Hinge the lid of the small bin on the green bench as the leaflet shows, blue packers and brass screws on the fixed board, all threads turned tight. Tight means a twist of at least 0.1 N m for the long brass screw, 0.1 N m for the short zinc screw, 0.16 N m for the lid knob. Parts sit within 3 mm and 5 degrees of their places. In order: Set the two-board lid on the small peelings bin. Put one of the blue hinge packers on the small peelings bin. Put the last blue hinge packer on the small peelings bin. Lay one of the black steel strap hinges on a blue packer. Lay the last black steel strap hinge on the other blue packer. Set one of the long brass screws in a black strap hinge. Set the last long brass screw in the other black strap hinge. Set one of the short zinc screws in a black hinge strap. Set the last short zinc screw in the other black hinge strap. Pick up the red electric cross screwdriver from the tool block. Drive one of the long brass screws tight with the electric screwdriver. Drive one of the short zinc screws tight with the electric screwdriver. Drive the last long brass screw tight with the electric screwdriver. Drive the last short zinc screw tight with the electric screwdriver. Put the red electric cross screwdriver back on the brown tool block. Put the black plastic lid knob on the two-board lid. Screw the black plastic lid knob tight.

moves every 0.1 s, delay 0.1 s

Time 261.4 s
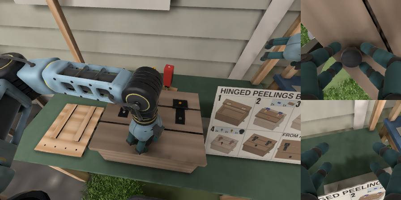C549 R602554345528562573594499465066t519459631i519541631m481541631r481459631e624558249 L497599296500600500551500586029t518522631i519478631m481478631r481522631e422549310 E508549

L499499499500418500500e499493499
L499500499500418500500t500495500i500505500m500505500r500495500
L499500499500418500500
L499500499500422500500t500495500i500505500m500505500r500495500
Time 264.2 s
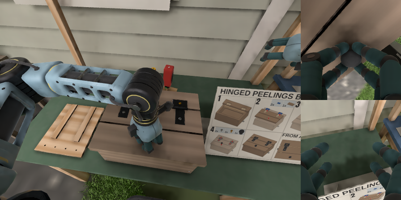C549 R602555345528562573594499465066t519459631i519541631m481541631r481459631e624558249 L497600296500600500552500415003t520509629i519489630m481488630r481513631e422552310 E508549

L498499498500581499500
L498499498500577499500
L498498498500558500500
L498498498500536500500
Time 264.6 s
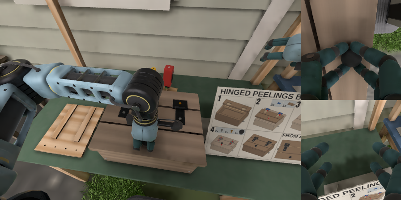C549 R602555345528562573594499465066t519459631i519541631m481541631r481459631e624557249 L497600296500600500473500404001t521505628i519488630m481492629r481512631e422554310 E508549

hold
hold
hold
hold
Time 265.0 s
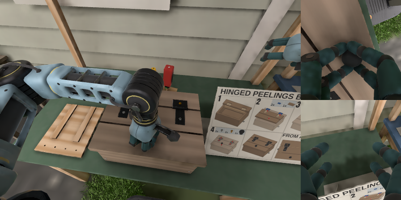C549 R602555344528562573594499465066t519459631i519541631m481541631r481459631e624557248 L497600296500600500446500416000t522501626i519488630m481497628r481511630e422554309 E508549

hold
L498497497500510500500
L498497497500520500500
L498497497500529500500
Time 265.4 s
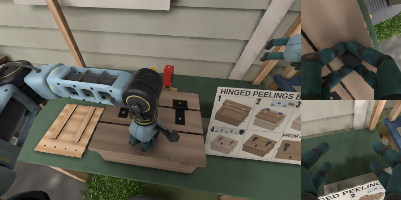C549 R602555344528562573594499465066t519459631i519541631m481541631r481459631e624557248 L497600296500600500443500418000t522501626i519488630m481498627r481511630e422554309 E508549

L498497496500533500500
L498497496500534500500
L499497496500533500500
L499496496500526500500
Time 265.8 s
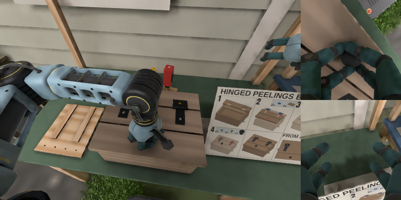C549 R602555344528562573594499465066t519459631i519541631m481541631r481459631e624557248 L497600296500600500420500440000t523497624i519486631m481501626r481512631e422554309 E508549

hold
hold
hold
L498496496
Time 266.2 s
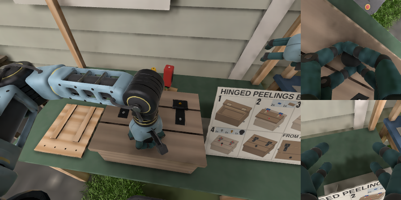C549 R602555344528562573594499465066t519459631i519541631m481541631r481459631e624557248 L497600296499600500411500454000t523495623i519485631m481503625r481513631e423555309 E508549

hold
Lt497509505i500515494m500496501
L498496496500500499500t497514506i500508497m500489503r500494497
L498496496500499499500t497525508i500495500m500476506r500507500
L498496496500497499500t496533508i500485500m500468506r500517500
L498494496499497500500t496534508i500484500m500467506r500517500
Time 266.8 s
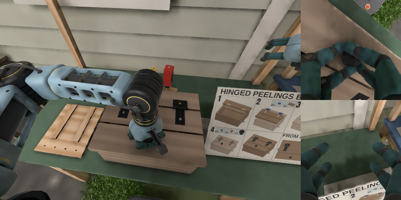C549 R602555344528562573594499465066t519459631i519541631m481541631r481459631e624557248 L497600296500600500411500454000t523496624i519484631m481502625r481514631e422555309 E508549

L498485496t496538508m500460506
L498475497500499500500t497524504i500502500m500469505r500498500
L494467500500498500500t498512500i500495500m500482500r500506500
L486462502500495500500t499512499i500486500m500487500r500514500e487479496
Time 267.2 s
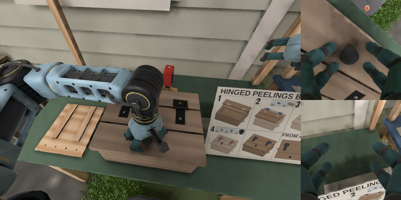C549 R602555345528562573594499465066t519459631i519541631m481541631r481459631e624558249 L497597296500600500413500451046t519532632i519471631m481468631r481529631e423553311 E508549

L470461503500489500500t500509500m500492500r500516500e470469487
L454461502500484500500t500506500e453469478
L442461503500479500500
L436462503500477500500
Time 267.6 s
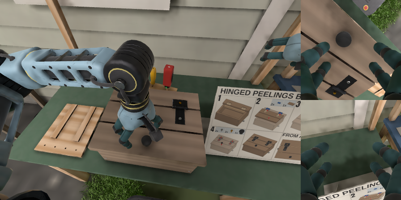C549 R602554345528562573594499465066t519459631i519541631m481541631r481459631e624557249 L490585297500600500417500444068t518543631i519459631m481457631r481541631e416545307 E508549

L433463503499476500500
L434465503499476501500
L442470502499479501500
L454476502500483502500
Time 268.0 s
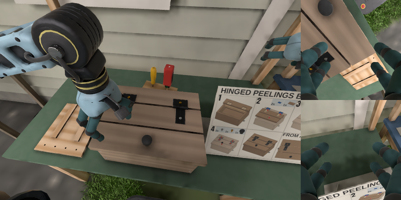C549 R602554345528562573594499465066t519459631i519541631m481541631r481459631e624557249 L471574298501600500433501426070t518543631i519457631m481457631r481543631e398541296 E508549

L470485500500489502500
L484492500
hold
hold
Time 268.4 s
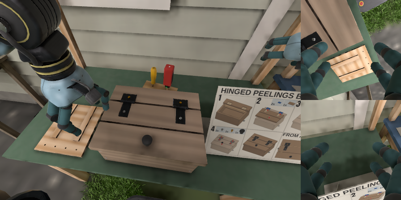C549 R602554345528562573594499465066t519459631i519541631m481541631r481459631e624557250 L460568299500600500444500417070t518543631i519457631m481457631r481543631e390541288 E508549

hold
hold
hold
hold
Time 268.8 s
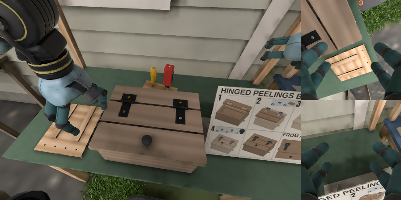C549 R602554345528562573594499465066t519459631i519541631m481541631r481459631e624557250 L460568299500600500445500417070t518543631i519457631m481457631r481543631e390541288 E508549

hold
hold
hold
hold
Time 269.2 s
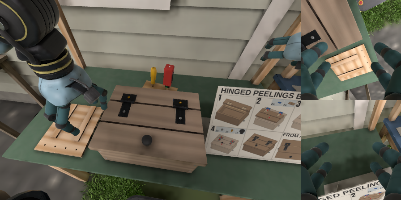C549 R602554345528562573594499465066t519459631i519541631m481541631r481459631e624557250 L460568299500600500445500417070t518543631i519457631m481457631r481543631e390541288 E508549

done
